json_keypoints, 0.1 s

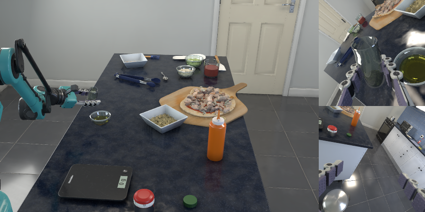R 400 -64 261, 52 77 -37, 85 -44 29, 116. L 78 988 101, 63 70 -34, 51 -70 -50, 39. Camera 473 -328 763, -7 88 -46, 100 8 0
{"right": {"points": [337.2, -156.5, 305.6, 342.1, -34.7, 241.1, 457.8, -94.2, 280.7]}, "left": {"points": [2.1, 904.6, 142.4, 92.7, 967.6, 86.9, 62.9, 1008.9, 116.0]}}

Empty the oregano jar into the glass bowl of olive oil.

{"right": {"points": [337.4, -156.7, 305.3, 342.3, -34.8, 241.1, 457.9, -94.4, 280.7]}, "left": {"points": [2.8, 906.6, 143.6, 81.7, 983.7, 95.5, 74.4, 996.8, 108.7]}}
